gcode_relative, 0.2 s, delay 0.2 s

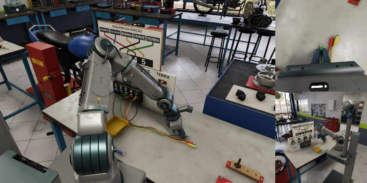R 487 -201 18, 12 -44 -89, -96 -28 1, 11. Base. Camera -230 -280 714, 77 35 -54, 41 -91 -1

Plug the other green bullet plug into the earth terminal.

G91 G1 X3.0 Y13.9 Z29.2 A0.0 B0.3 C5.3 S0.1
